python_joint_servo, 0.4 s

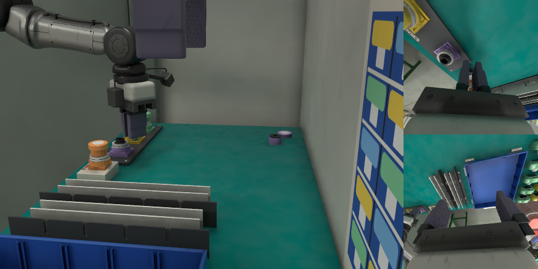R joints 28 46 -50 121 51 -98 57, 385 -229 280, 0 0 -100, 0 -100 0, 94. L joints -28 4 -13 111 -3 -82 62, 202 178 71, 0 0 -100, 75 -67 0, 10. Torso joints 604. Base. Camera 467 -595 302, -15 95 -29, 99 16 -1
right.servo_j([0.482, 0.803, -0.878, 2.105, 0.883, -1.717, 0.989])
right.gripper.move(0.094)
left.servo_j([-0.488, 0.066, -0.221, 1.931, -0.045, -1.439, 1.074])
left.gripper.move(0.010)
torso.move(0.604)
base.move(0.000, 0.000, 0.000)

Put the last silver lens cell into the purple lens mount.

right.servo_j([0.483, 0.803, -0.879, 2.105, 0.882, -1.717, 0.989])
left.servo_j([-0.608, 0.123, -0.174, 1.989, 0.001, -1.369, 1.054])
left.gripper.move(0.008)
